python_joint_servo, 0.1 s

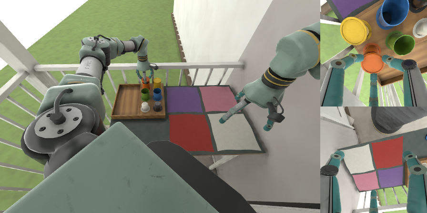R joints 97 16 -85 100 -122 118 136, 453 -12 341, 0 0 -100, 0 100 0, 142, tips 0 -82 147, 71 41 147, -71 41 147. L joints 81 59 -101 55 -108 85 -163, 513 569 143, 0 0 -100, -69 -73 0, 50, tips 0 31 146, 30 -17 146, -29 -17 146. Torso joints 453. Base. Head 41 53. Camera 79 50 702, 45 40 -80, 66 -75 0
right.servo_j([1.695, 0.272, -1.482, 1.745, -2.122, 2.054, 2.368])
right.gripper.move(0.142)
right.move_thumb(0.000, -0.082, 0.147)
right.move_index(0.071, 0.041, 0.147)
right.move_middle(-0.071, 0.041, 0.147)
left.servo_j([1.421, 1.036, -1.768, 0.964, -1.879, 1.492, -2.843])
left.gripper.move(0.050)
left.move_thumb(0.000, 0.031, 0.146)
left.move_index(0.030, -0.017, 0.146)
left.move_middle(-0.029, -0.017, 0.146)
torso.move(0.453)
base.move(0.000, 0.000, 0.000)
head.move(0.719, 0.921)

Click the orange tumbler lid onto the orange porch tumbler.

left.servo_j([1.395, 1.015, -1.762, 0.912, -1.865, 1.470, -2.868])
left.gripper.move(0.035)
left.move_thumb(0.000, 0.020, 0.143)
left.move_index(0.016, -0.009, 0.141)
left.move_middle(-0.015, -0.008, 0.141)
head.move(0.717, 0.920)
